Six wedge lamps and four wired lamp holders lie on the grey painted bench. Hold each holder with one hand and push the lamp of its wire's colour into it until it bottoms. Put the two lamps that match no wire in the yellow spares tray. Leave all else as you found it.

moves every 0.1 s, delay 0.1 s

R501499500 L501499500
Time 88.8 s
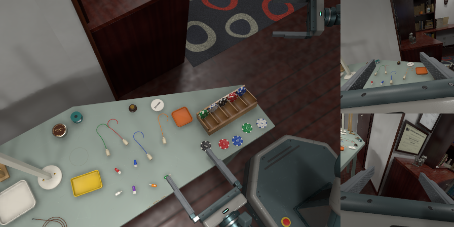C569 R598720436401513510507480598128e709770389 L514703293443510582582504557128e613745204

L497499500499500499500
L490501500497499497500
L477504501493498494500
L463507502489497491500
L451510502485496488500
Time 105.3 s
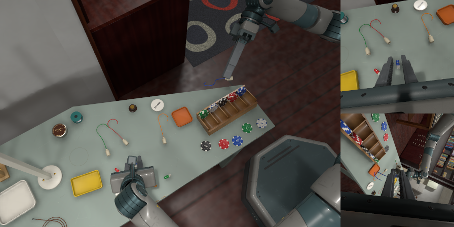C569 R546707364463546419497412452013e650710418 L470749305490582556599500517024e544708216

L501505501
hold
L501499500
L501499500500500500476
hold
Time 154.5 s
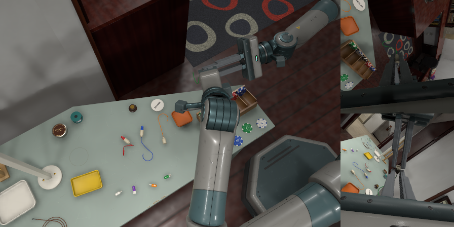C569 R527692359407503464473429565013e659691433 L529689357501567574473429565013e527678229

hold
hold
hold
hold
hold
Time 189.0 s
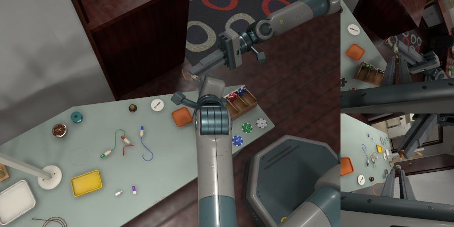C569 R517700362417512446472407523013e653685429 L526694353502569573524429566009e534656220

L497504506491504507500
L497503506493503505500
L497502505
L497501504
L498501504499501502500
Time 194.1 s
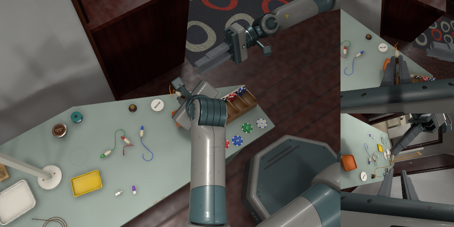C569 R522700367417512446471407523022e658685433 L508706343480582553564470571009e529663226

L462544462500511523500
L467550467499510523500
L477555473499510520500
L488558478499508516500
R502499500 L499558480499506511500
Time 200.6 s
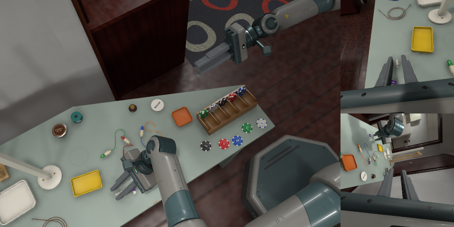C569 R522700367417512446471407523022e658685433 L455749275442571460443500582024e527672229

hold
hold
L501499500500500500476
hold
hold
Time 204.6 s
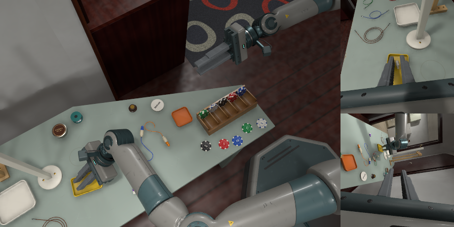C569 R522700367417512446471407523022e659685433 L423746282439571463448500586017e520681244

L485460501500523500513
L484460499500529500500
L489461497500533500500
L503467495500535501500
L518475494501535501500
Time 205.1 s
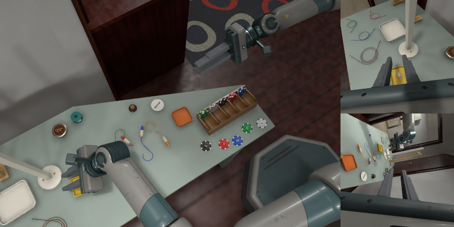C569 R522700367417512446471407523022e659685433 L418730282431571487482501598030e525674233

L533487494501535501500
L542497495501535500500e537471453
L548505496500536500500e537474458
L550509496500535499500e534478465
L547511496501533499500
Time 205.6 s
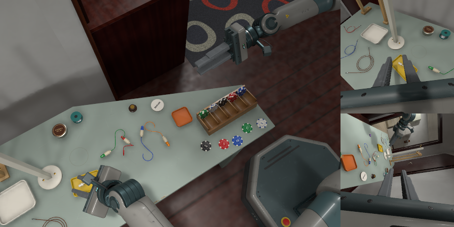C569 R522700367417512446472407523022e659685433 L432727280433571523533501594030e539661213

L544512496501530499500
L541512497501528500500e521505479
L540512497500528500500e518519480
L540513498500528500500e518529480
L544515498500530500500e518535481
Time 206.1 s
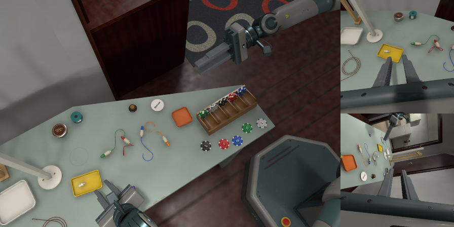C569 R522700367417512446471407523022e658685433 L449732278449571549569501572030e551658202

L548516499500533499500
L547517500501532500500
L543519501501530500500
L532518501501522500500
L519515502500514500500
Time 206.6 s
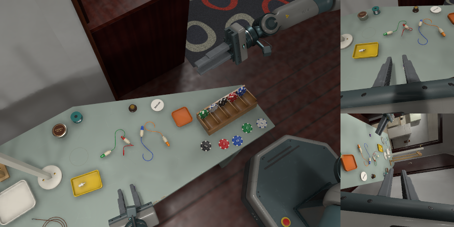C569 R522700367417512446471407523022e659685433 L467740278474570566593501536030e558671195

L509509502
hold
hold
hold
L502504501500502500494
L501509503500504500500
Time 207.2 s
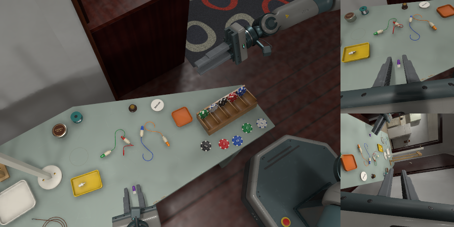C569 R522700367417512446471407523022e659685433 L470743279480570568596500528030e558674195

L501514506500505500500
L500515507500505500500
L501513506
L501509504500502500500
L501505502
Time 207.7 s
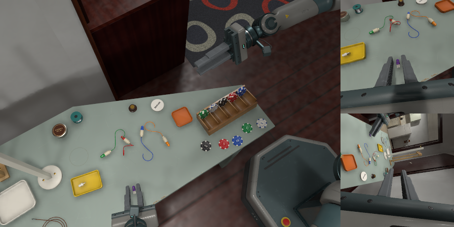C569 R522700367417512446471407523022e659685433 L470749281484571569598500522024e554677198

L501502501
hold
L501498500500500500476
hold
hold
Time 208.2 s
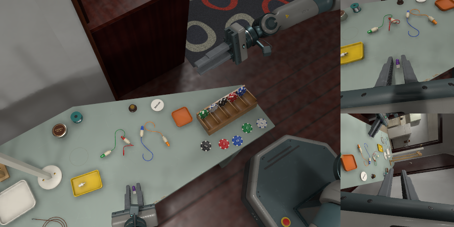C569 R522700367417512446471407523022e659685433 L470751282485570569598500521012e553677199

hold
L502499500
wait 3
L501495499
L500491497
L494485497500497500500
L486481498500493500500e497495502
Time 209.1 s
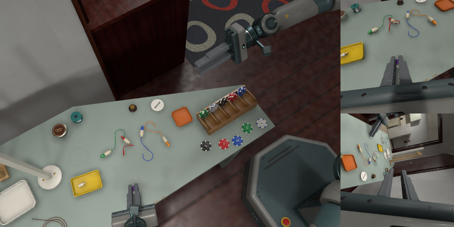C569 R522700367417512446471407523022e659685433 L470750281485570569598500521009e554677198

L473478502500487500500e492492506
L463478506500482500500e489491509
L455479508500479500500
L452481509500478501500
L451485510500478501500
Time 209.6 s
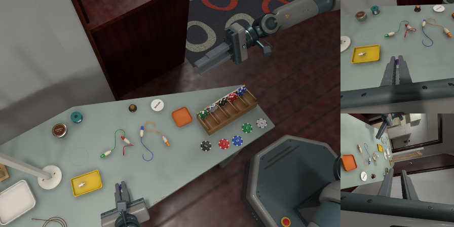C569 R522700367417512446471407523022e659686433 L458742282473571565592499539009e551673201

L451491511500478501500
L454500511500478501500
L459508511500479501500
L469511508500483501500
L480511505500488501500
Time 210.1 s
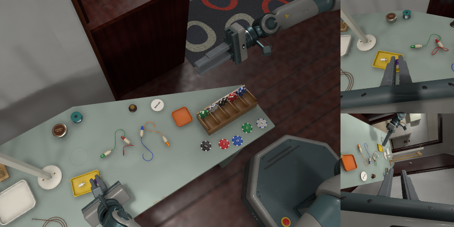C569 R522700367417512446471407523022e659685433 L438740286454571553575499566009e541669210

L490507502500493501500
hold
hold
hold
hold
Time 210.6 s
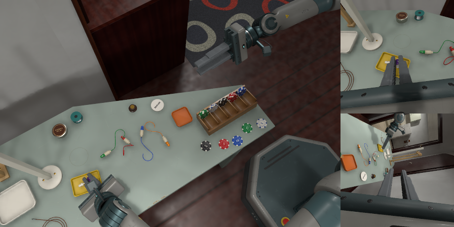C569 R522700367417512446471407523022e659685433 L432743288448571548568500573009e537668214

L502505500
L502512500
L502515500
L502514499500500500510
L502509499500500500508
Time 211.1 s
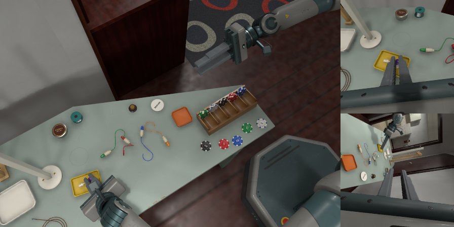C569 R522700367417512446471407523022e659685433 L432747288448571548568500573012e537669215

hold
L502500500
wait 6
L501498501
hold
hold
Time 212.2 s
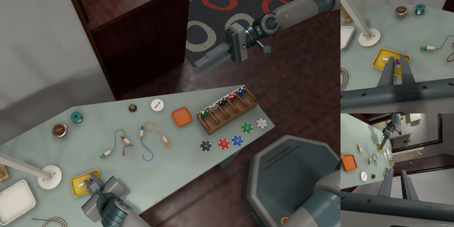C569 R522700367417512446471407523022e659685433 L432749288448571548568500573017e536669216

L502498500
hold
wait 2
L502494500
L503489499
L507479498
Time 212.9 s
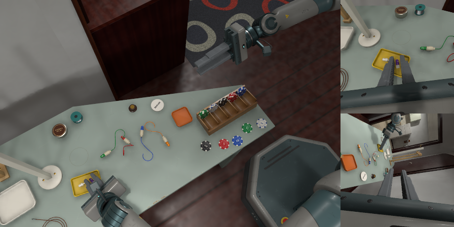C569 R522700367417512446471407523022e659685433 L432749288448571548568500573017e536669216

L511470498e510496488
L519459499
L527452500500500500540
L533450500500500500540
L534452499500500500540
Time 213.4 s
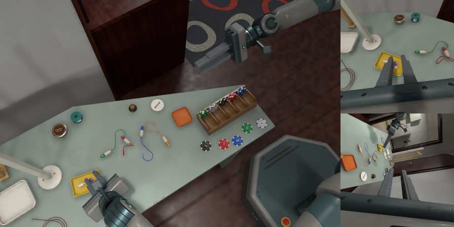C569 R522700367417512446471407523022e659685433 L437737287448571548568500574038e542666209

L529461499500500500523
L521472498
L512484499
hold
hold
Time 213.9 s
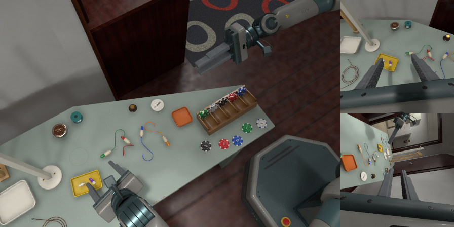C569 R522700367417512446472407523022e659686433 L448722287448571547567501574080e549660202

hold
hold
hold
hold
hold
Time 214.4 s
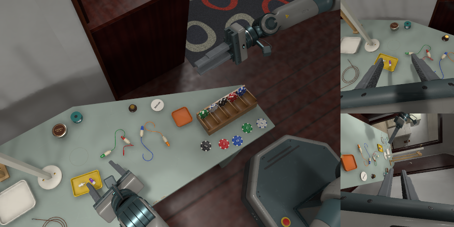C569 R522700367417512446471407523022e658685433 L448721287448571548568500574080e550660202

hold
hold
hold
